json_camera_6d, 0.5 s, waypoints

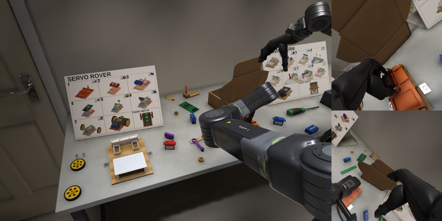R 444 -194 873, 4 82 57, -50 -48 72, 96, tips 15 -12 123, 21 106 124, 4 106 125, -13 107 122, -28 104 102. L 366 39 987, 2 82 57, 29 54 -79, 25, tips 15 -19 124, 15 -71 125, 6 -45 62, -10 -43 56, -22 -42 51. Base. Camera 667, -4 -82 -57
{"right": {"position": [0.444, -0.194, 0.873], "rotation": [-0.866, 0.312, -0.391, -0.498, -0.477, 0.724], "gripper": 0.096, "thumb": [0.015, -0.012, 0.123], "index": [0.021, 0.106, 0.124], "middle": [0.004, 0.106, 0.125], "ring": [-0.013, 0.107, 0.122], "little": [-0.028, 0.104, 0.102]}, "left": {"position": [0.366, 0.039, 0.987], "rotation": [0.956, -0.183, 0.228, 0.292, 0.538, -0.791], "gripper": 0.025, "thumb": [0.015, -0.019, 0.124], "index": [0.015, -0.071, 0.125], "middle": [0.006, -0.045, 0.062], "ring": [-0.010, -0.043, 0.056], "little": [-0.022, -0.042, 0.051]}, "base": [0.000, 0.000, 0.000]}

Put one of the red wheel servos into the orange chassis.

{"right": {"position": [0.445, -0.194, 0.873], "rotation": [-0.866, 0.313, -0.390, -0.498, -0.479, 0.723], "gripper": 0.096, "thumb": [0.015, -0.012, 0.123], "index": [0.021, 0.106, 0.124], "middle": [0.004, 0.106, 0.125], "ring": [-0.013, 0.107, 0.122], "little": [-0.028, 0.104, 0.102]}, "left": {"position": [0.366, 0.040, 0.988], "rotation": [0.956, -0.180, 0.230, 0.292, 0.536, -0.792], "gripper": 0.039, "thumb": [0.015, -0.009, 0.124], "index": [0.015, -0.084, 0.125], "middle": [0.006, -0.043, 0.069], "ring": [-0.010, -0.040, 0.060], "little": [-0.022, -0.042, 0.055]}, "base": [0.000, 0.000, 0.000]}
